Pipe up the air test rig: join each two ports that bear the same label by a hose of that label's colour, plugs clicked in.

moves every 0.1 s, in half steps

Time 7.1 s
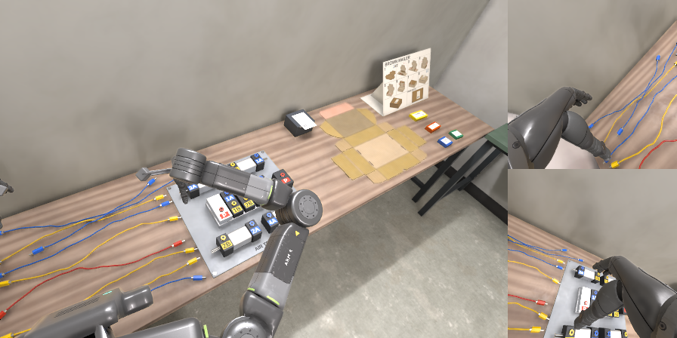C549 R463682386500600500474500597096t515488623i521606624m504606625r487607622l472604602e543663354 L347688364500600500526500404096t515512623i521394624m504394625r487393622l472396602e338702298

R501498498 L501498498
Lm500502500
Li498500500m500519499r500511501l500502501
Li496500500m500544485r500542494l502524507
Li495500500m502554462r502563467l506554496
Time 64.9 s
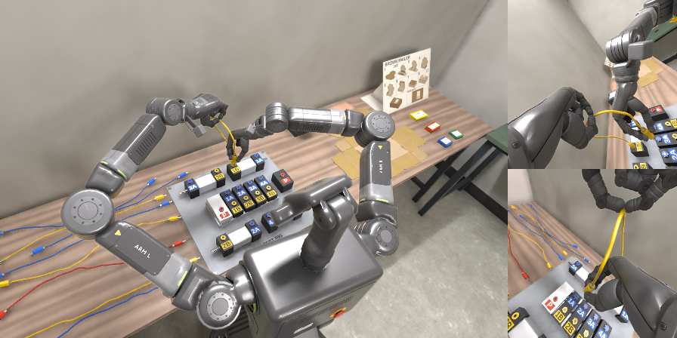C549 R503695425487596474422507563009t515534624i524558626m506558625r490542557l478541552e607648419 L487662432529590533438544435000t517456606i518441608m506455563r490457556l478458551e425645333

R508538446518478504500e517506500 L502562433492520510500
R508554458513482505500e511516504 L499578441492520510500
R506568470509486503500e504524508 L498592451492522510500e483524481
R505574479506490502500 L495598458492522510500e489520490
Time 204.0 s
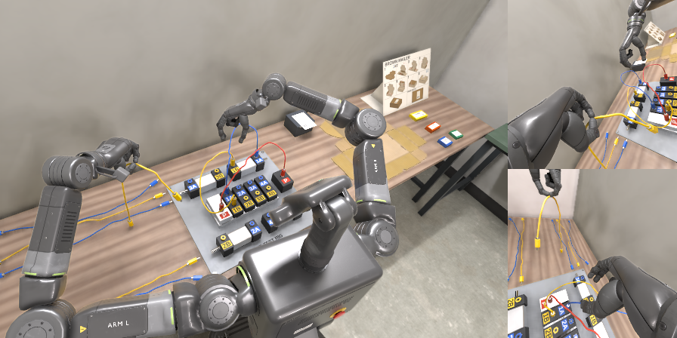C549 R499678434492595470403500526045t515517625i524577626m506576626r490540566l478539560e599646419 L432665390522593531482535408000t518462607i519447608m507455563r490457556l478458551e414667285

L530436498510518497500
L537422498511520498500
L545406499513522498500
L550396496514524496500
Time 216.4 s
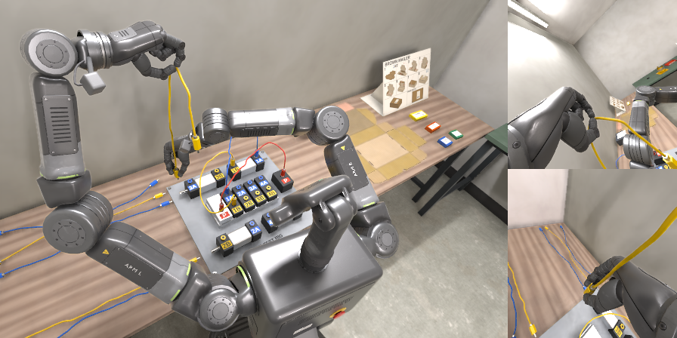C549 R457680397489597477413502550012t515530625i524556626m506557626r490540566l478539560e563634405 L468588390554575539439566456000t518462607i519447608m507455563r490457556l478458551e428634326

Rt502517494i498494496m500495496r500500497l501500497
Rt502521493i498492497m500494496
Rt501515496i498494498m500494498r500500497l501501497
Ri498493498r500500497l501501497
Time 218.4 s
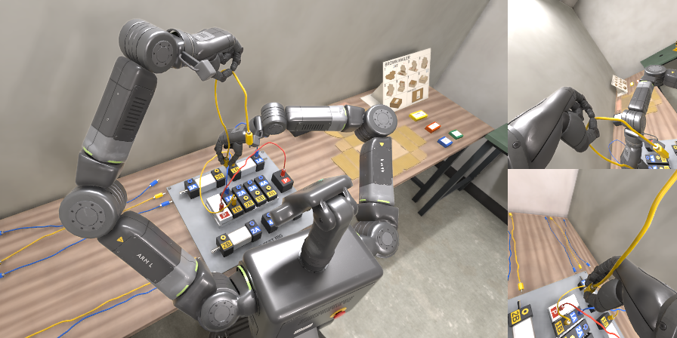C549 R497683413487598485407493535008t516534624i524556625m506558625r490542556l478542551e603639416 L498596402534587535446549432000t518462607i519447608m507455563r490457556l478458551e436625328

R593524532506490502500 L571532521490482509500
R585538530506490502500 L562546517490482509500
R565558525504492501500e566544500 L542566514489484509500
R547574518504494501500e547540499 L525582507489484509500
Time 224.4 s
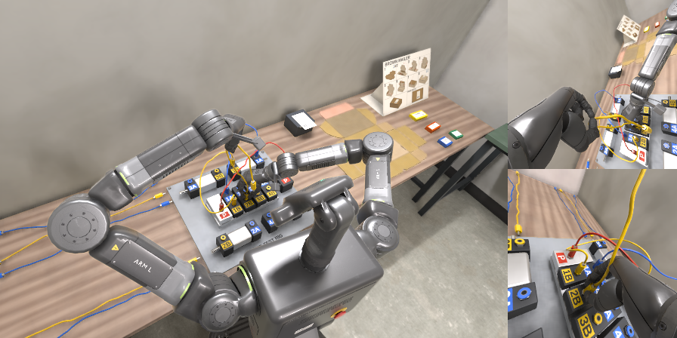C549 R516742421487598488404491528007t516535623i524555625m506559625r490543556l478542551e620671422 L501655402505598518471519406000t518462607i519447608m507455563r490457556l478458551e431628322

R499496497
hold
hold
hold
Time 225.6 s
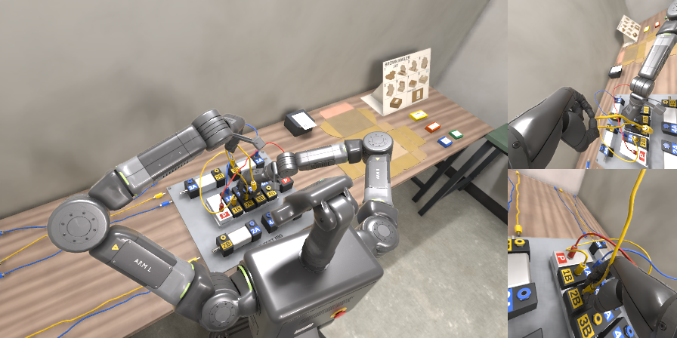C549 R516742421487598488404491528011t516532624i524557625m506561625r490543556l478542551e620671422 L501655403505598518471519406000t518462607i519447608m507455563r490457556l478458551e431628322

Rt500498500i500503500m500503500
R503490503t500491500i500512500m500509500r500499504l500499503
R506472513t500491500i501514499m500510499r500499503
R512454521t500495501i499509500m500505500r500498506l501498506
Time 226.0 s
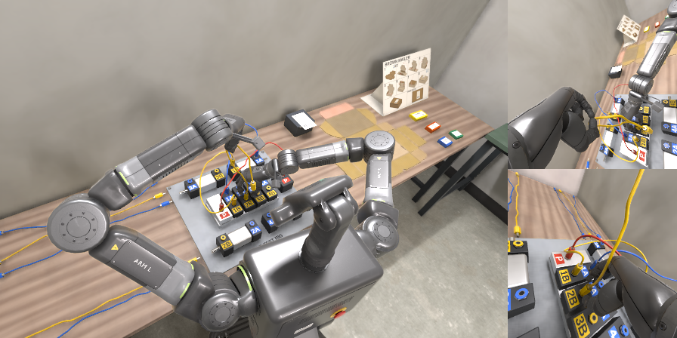C549 R517738423487598488404491528030t515524624i525569625m506570625r490542559l478541554e620670422 L500655403505598518471519406000t518462607i519447608m507455563r490457556l478458551e431628322

R517440523t500499500i499502500r500499504l501499503
R530428512l500500503
R546420495r500500502l500500502e554466472 Le500500500
R559414482r500500502e566466464
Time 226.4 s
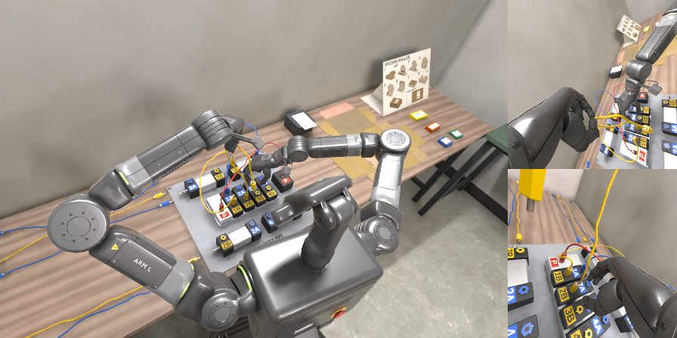C549 R524723425487598488404491528030t516525624i524569625m506570625r490541563l478540558e629664418 L500655403505598518471519406000t518462607i519447608m507455563r490457556l478458551e431628322

R564414476499502497500r500500502e567472460
R557420475494510494500r500500502l501500501e553474463
R542428476489518490500e533468471
R526440479483526488500e511462481
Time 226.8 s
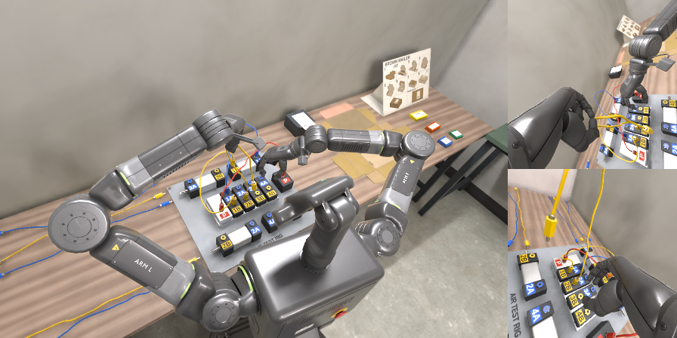C549 R535707420490598484407497537030t515525624i524569625m506570625r490541565l479540559e640657411 L501655402505598518471519406000t518462607i519447608m507455563r490457556l478458551e431628322

R516448484482528485500r500500501e500466489
R512456485482528485500l500499501e492466493
R510458484482530485500
R500460477482528485500
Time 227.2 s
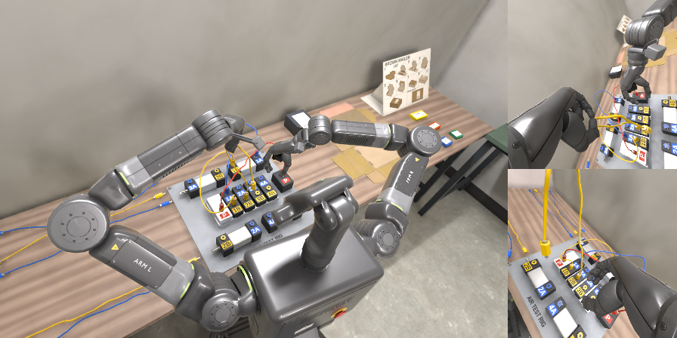C549 R538698416495596473418512555030t515525624i524569625m506570625r490540566l479539560e639650408 L501655402505598518471519406000t518462607i519447608m507455563r490457556l478458551e431628322

R479464463484524486500
R456474449489518490500
R439490443495510496500
R440498447e440462509
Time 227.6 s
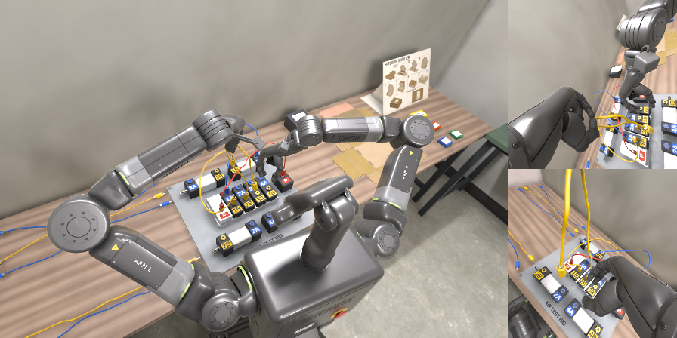C549 R529694406498594466425521563030t515525624i524569625m506570625r490540566l479539560e629641410 L501655402505598518471519406000t518462607i519447608m507455563r490457556l478458551e431628322

R452500460500500500500
R472500476
hold
hold
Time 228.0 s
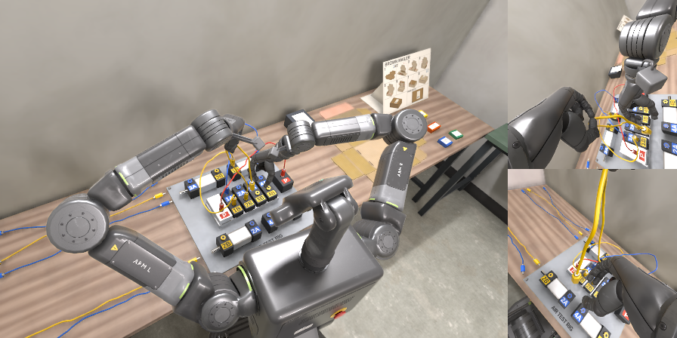C549 R524694401498594466425521563030t515525624i524569625m506570625r490540566l479539560e622637411 L500655402505598518471519406000t518462607i519447608m507455563r490457556l478458551e431628322

hold
hold
hold
hold
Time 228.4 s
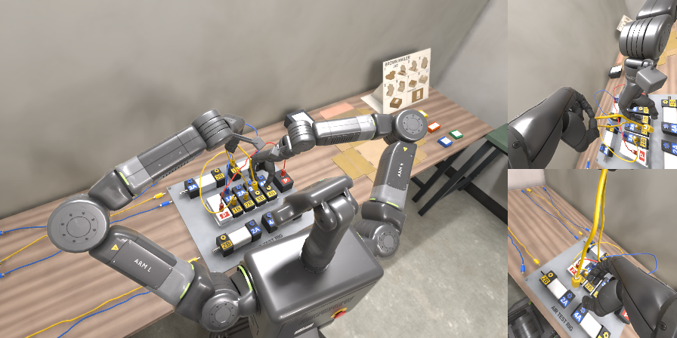C549 R524694401498594466425521563030t515525624i524569625m506570625r490540566l479539560e622637411 L501655402505598518471519406000t518462607i519447608m507455563r490457556l478458551e431628322

hold
hold
hold
hold
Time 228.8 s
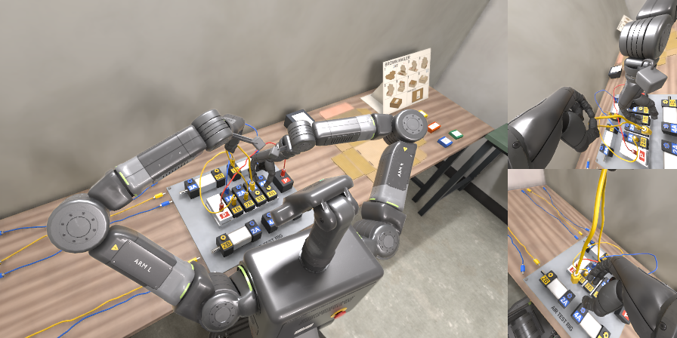C549 R524694401498594466425521563030t515525624i524569625m506570625r490540566l479539560e622637411 L501655402505598518471519406000t518462607i519447608m507455563r490457556l478458551e431628322

hold
hold
hold
hold
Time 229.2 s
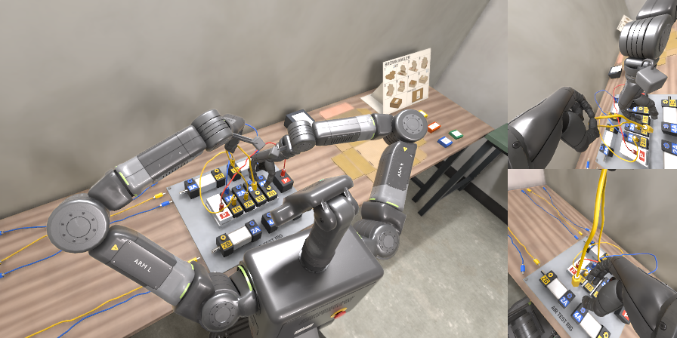C549 R524694401498594466425521563030t515525624i524569625m506570625r490540566l479539560e622637411 L501655402505598518471519406000t518462607i519447608m507455563r490457556l478458551e431628322

hold
hold
hold
hold
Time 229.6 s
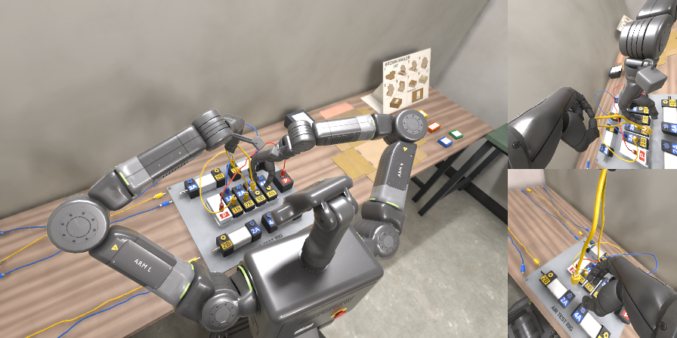C549 R524694401498594466425521563030t515525624i524569625m506570625r490540566l479539560e622637411 L501655402505598518471519406000t518462607i519447608m507455563r490457556l478458551e431628322

hold
hold
hold
hold
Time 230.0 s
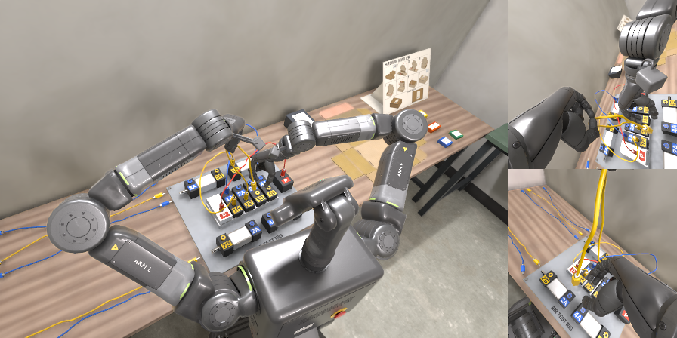C549 R524694401498594466425521563030t515525624i524569625m506570625r490540566l479539560e622637411 L501655402505598518471519406000t518462607i519447608m507455563r490457556l478458551e431628322

hold
R500492494504500501500t500499500i500501500m500501500
R496486486510500501500
R488480475512498502500
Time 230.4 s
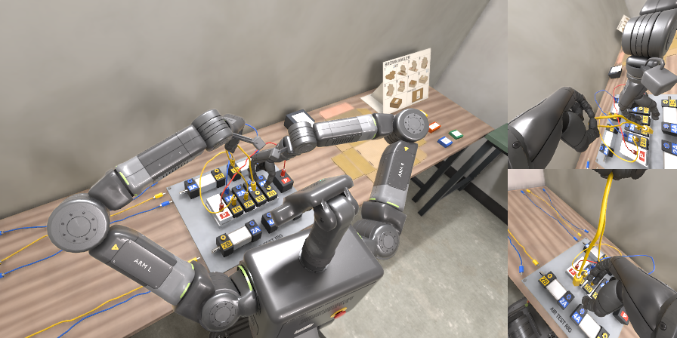C549 R523693400497596471425517564031t515524624i524570625m506570625r490540566l479539560e622636410 L501655403505598518471519406000t518462607i519447608m507455563r490457556l478458551e431628322

R480480466512498502500
R479484469
R483490477
R489494488
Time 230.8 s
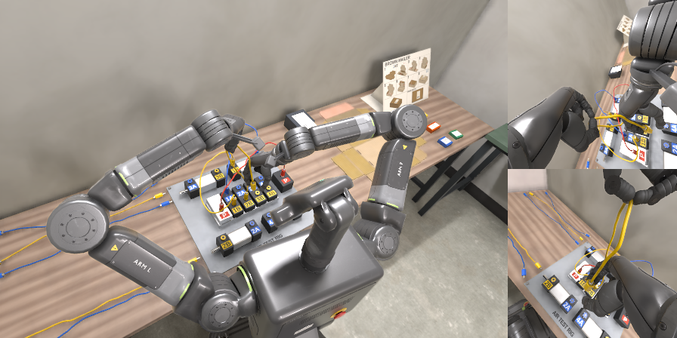C549 R519690394497597475424514564032t515524624i524570625m506570625r490540566l479539560e617631408 L500655402505598518471519406000t518462607i519447608m507455563r490457556l478458551e431628322

hold
hold
hold
hold
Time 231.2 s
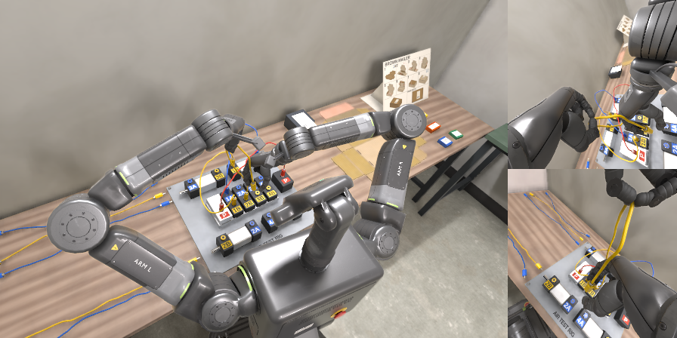C549 R519690394496597474424514564032t515524624i524570625m506570625r490540566l479539560e617631408 L501655402505598518471519406000t518462607i519447608m507455563r490457556l478458551e431628322

hold
hold
hold
hold
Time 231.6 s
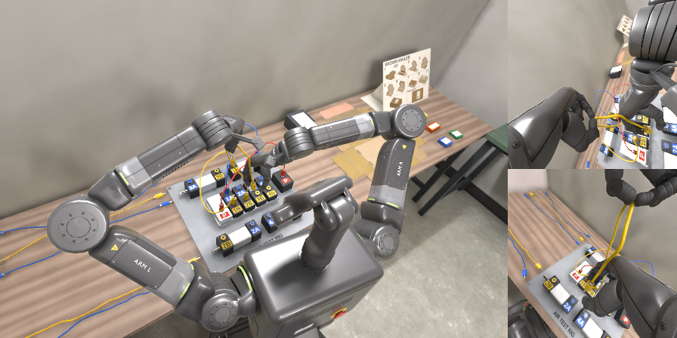C549 R519690394496597474424514564032t515524624i524570625m506570625r490540566l479539560e617631408 L500655402505598518471519406000t518462607i519447608m507455563r490457556l478458551e431628322

hold
hold
hold
hold
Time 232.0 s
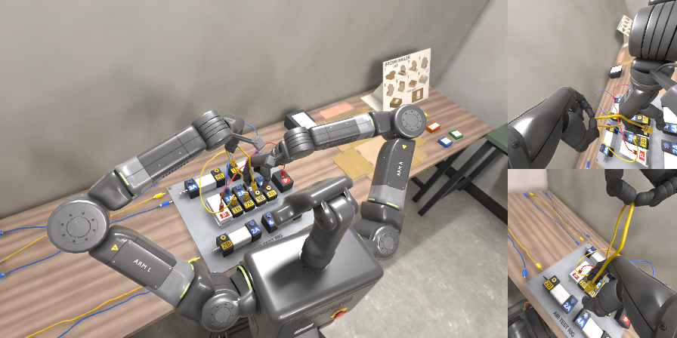C549 R519690394496597474424514564032t515524624i524570625m506570625r490540566l479539560e617631408 L500655402505598518471519406000t518462607i519447608m507455563r490457556l478458551e431628322

hold
hold
hold
hold
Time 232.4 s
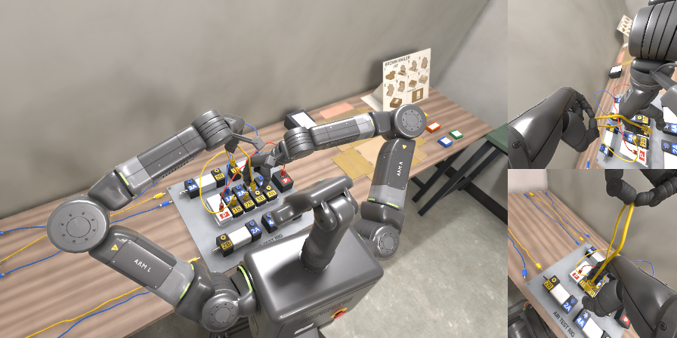C549 R519690394496597474424514564032t515524624i524570625m506570625r490540566l479539560e617631408 L500655402505598518471519406000t518462607i519447608m507455563r490457556l478458551e431628322

hold
hold
hold
hold
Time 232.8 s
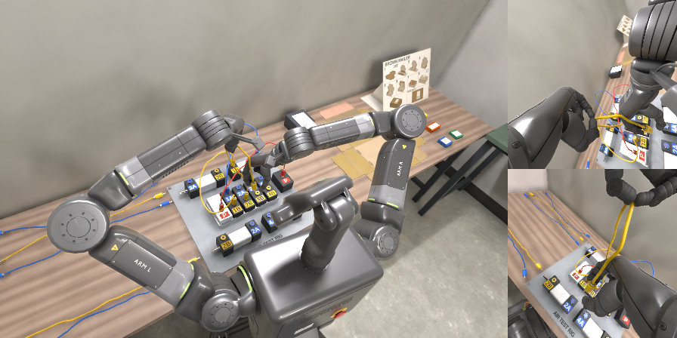C549 R519690394496597474424514564032t515524624i524570625m506570625r490540566l479539560e617631408 L500655402505598518471519406000t518462607i519447608m507455563r490457556l478458551e431628322

hold
hold
hold
hold
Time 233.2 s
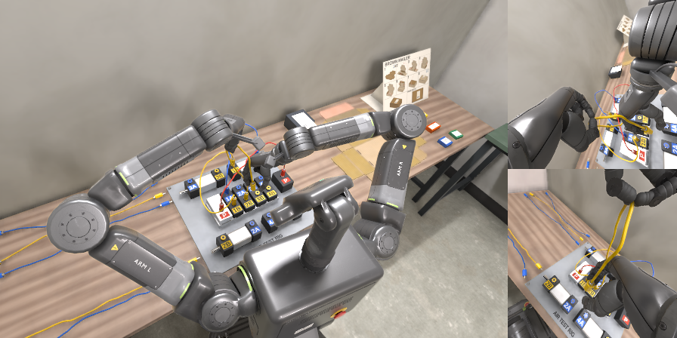C549 R519690394496597474424514564032t515524624i524570625m506570625r490540566l479539560e617631408 L500655402505598518471519406000t518462607i519447608m507455563r490457556l478458551e431628322

hold
hold
hold
hold
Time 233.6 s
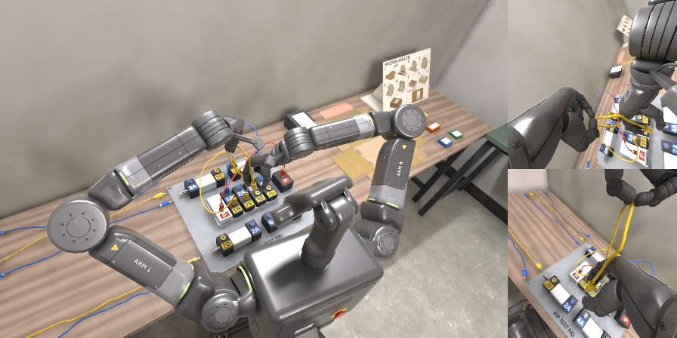C549 R519690394496597474424514564032t515524624i524570625m506570625r490540566l479539560e617631408 L500655402505598518471519406000t518462607i519447608m507455563r490457556l478458551e431628322

hold
hold
hold
hold
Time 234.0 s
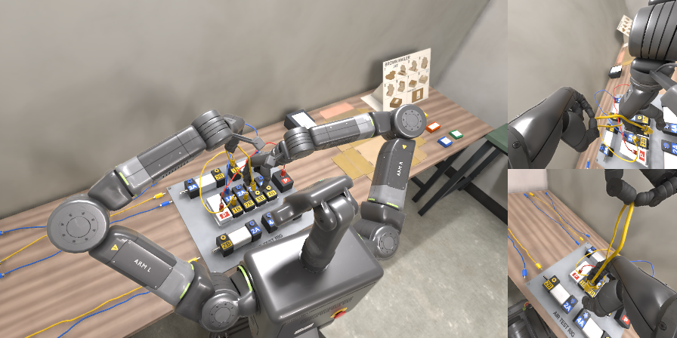C549 R519690394496597474424514564032t515524624i524570625m506570625r490540566l479539560e617631408 L500655402505598518471519406000t518462607i519447608m507455563r490457556l478458551e431628322

hold
R496500501t500503500i500497500m500496500
R490500503t500504500i500496500m500495500
Ri500496500m500495500
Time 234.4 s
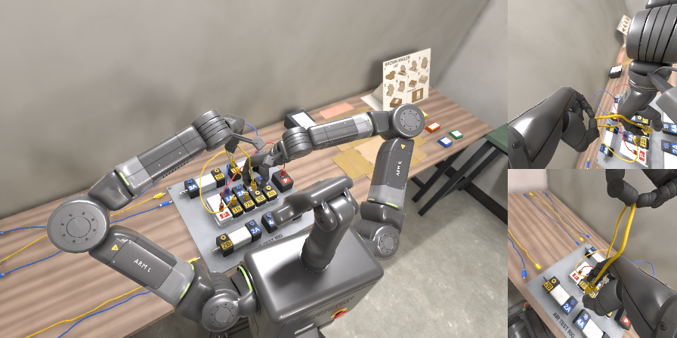C549 R518690395497597474424514564025t516527624i524567625m506566625r490540566l479539560e615631409 L501655402505598518471519406000t518462607i519447608m507455563r490457556l478458551e431628322

Rt500503500i500496500m500495500
Rt499503500i500496500m500495500
Ri500496500m500495499
Rt500503500i500496500m500495499
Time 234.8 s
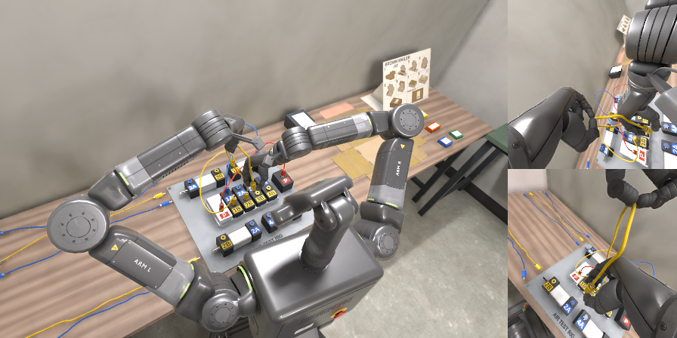C549 R518690395497597474424514564017t515530624i524562625m506560625r490540566l479539560e615631409 L501655402505598518471519406000t518462607i519447608m507455563r490457556l478458551e431628322

Rt500503500i500496500m500495500
Rt500503500i500496500
Rt500504500i500496500m500496500
Rt500499500i500495500m501500500
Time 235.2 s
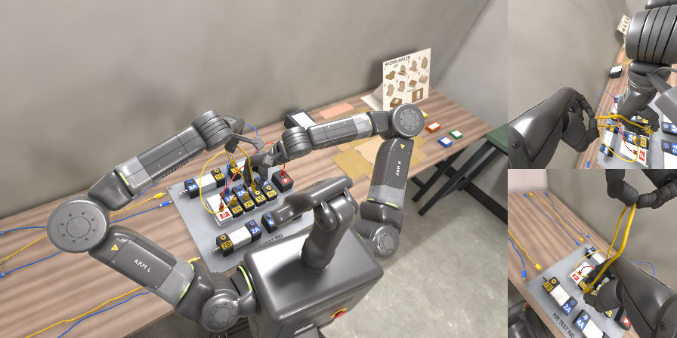C549 R518690395496597474424514564011t515531624i524558626m506556626r490540566l479539560e615631409 L500655402505598518471519406000t518462607i519447608m507455563r490457556l478458551e431628322

Rt500505499i499498499m500498499l500500499
Rt501514496i499495498m500494497r500500497l501501498
Rt502521493i498493497m499491496l501500497
Rt502515495i499493498m499493497r500500497l501501497
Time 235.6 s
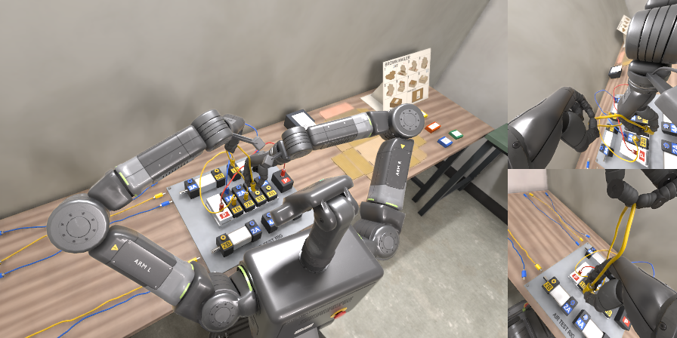C549 R518690395496597474424514564008t515534624i524558625m506556625r490540564l479539557e615631409 L500655402505598518471519406000t518462607i519447608m507455563r490457556l478458551e431628322

Rt502515495i498491497m499491496r500500497
Rt501515495r500500497l501500498
Rt501516495r500500497l500500498
R499500497502502501500i499490496r500500497l500500498 L499498497
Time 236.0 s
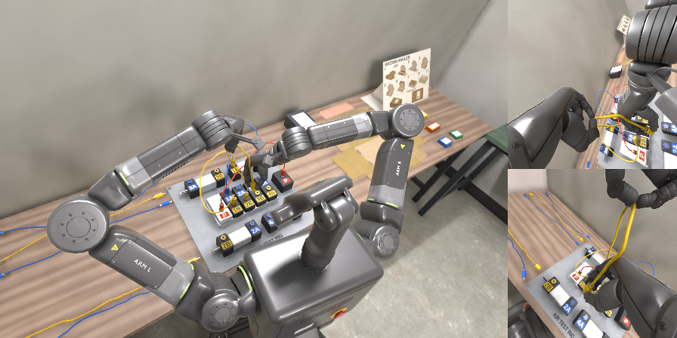C549 R518690395496597474424514564008t515534624i523558626m506555625r490540560l479540555e615631409 L500655402505598518471519406000t518462607i519447608m507455563r490457556l478458551e431628322

R489502490504506501500t501517494l500500498 L487504489500506500500
R476504477507510505500i498490496r500501497l500501498e469470485 L472514478500514500500
R460508463510516508500t501518494l500501498e447456477 L453522465501522498500
R446512454511524510500m500491496e424448469 L438530453501528498500
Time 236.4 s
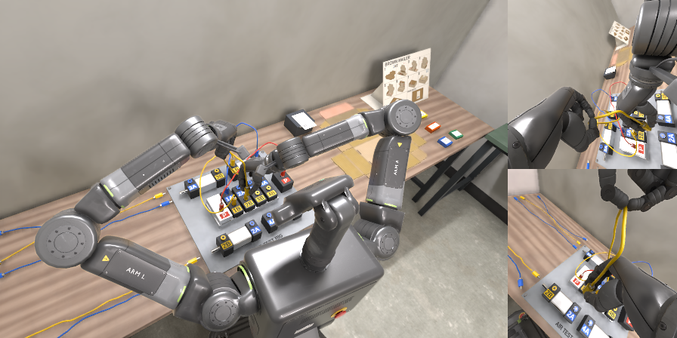C549 R511692390490598480430507571008t515534624i524558625m506555625r490541557l478541552e609625406 L494658397508598518460520411000t518462607i519447608m507455563r490457556l478458551e425635317

R440520447513526511500t502519493i498490496r500501499l500501499 L431540449500532500500
R442528448513526511500i498489496 L433552449500534500500
R452544456511522510500 L443566457500534500500e463580441
R461558467509520510500t501520493m499490495r499501499 L454580467499536502500e475570451
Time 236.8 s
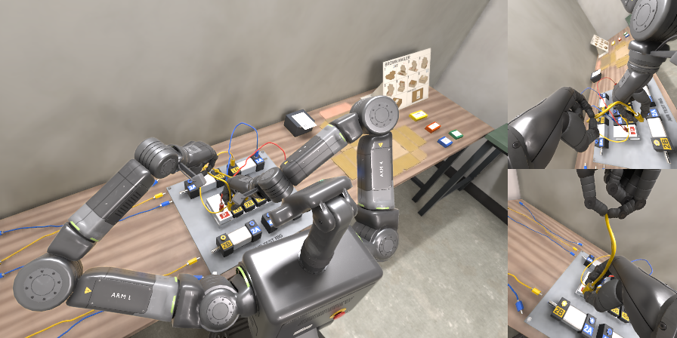C549 R499700380481598492443496582008t515534624i524558625m507555625r490542556l478541551e587617398 L480671387512598516440520423000t518462607i519447608m507455563r490457556l478458551e415652305

R474568478506514506500 L467592478499536502500e483562464
R486576487502510505500t501521492 L477600486497534501500e487556476
R494580494 L486602491497534501500e489548483
R499582497501502503500e440570538 L493604495500534500500e493538495
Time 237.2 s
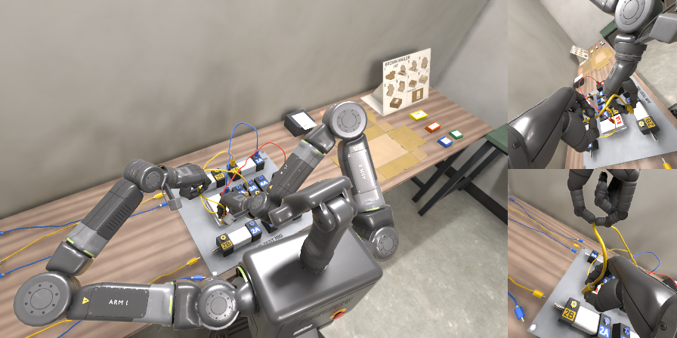C549 R496716377478597495449492585007t515534624i524558625m507555625r490543556l478542551e569622397 L476692383516598511422519441000t518462607i519447608m507455563r490457556l478458551e413664299

R500580500e451596557 L494602498502534501500e495532502
R502576501e463604557 L496596501500532500500e496528511
R502564501e475592546 L498580499500526500500
R502548501e484576533 L498562499502520501500
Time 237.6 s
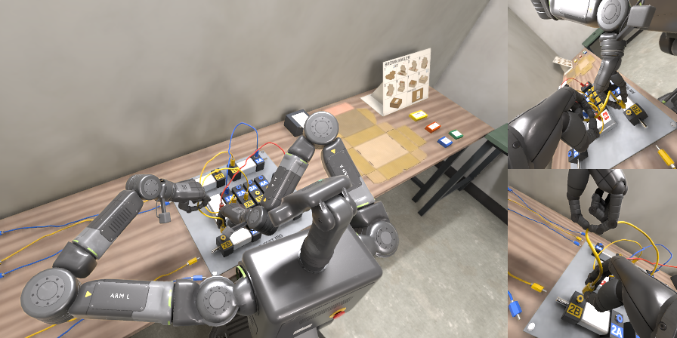C549 R496731377477597496449492586007t515534624i524558625m507555625r490543556l478542551e561642408 L474711383518598508411520458000t518462607i519447608m507455563r490457556l478458551e412670301

R503536499e490562524 L499548497501516503500
R504530499e491546514 L501538498499514502500
R503516499e494524506 L503518499
R503504499 L503506499
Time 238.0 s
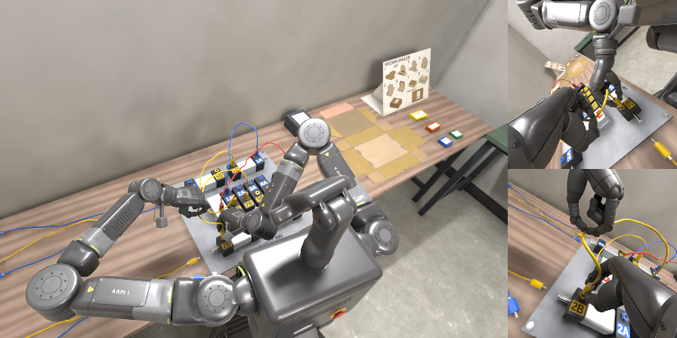C549 R496737377477597496449492586007t515534624i524558625m507555625r490543556l478542551e560651412 L474718383518598507408519465000t518462607i519447608m507455563r490457556l478458551e412672304

hold
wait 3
L504498499
R504498501
L505496498
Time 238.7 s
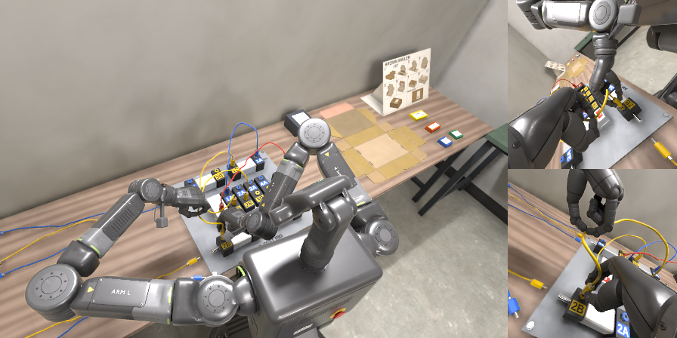C549 R496736377477597496449492586007t515534624i524558625m507555625r490543556l478542551e560651412 L474718383518598507408519465000t518462607i519447608m507455563r490457556l478458551e412672304

hold
L503498499
hold
R502500501
R501504503499500497500e504512508
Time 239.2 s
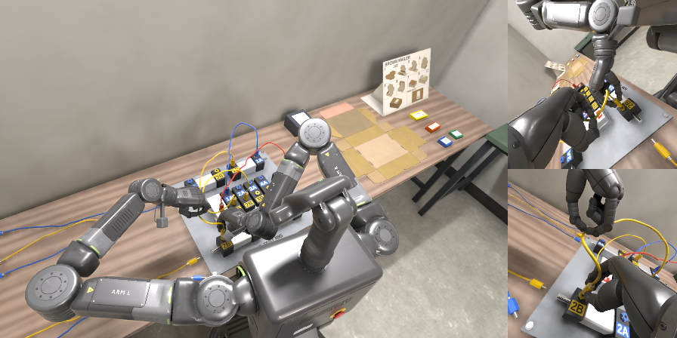C549 R496737377477597496449492586007t515534624i524558625m507555625r490543556l478542551e560651412 L474718382518598507408519465000t518462607i519447608m507455563r490457556l478458551e412672304

R503508503e505520510
R503508503e506526513
R502510501e502532511
R502508501e503528510
